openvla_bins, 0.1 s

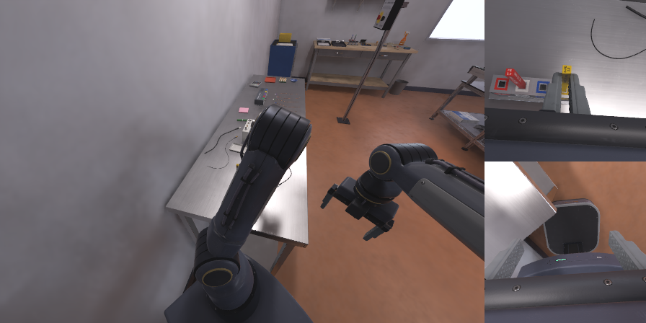R 286 160 449, 0 71 70, 66 53 -53, 110. L -9 28 737, -69 36 62, 25 -68 68, 9. Base. Camera 1557, 0 -71 -71

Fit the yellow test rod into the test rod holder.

128 128 128 128 128 128 255 128 129 130 128 128 128 0 128 128 128
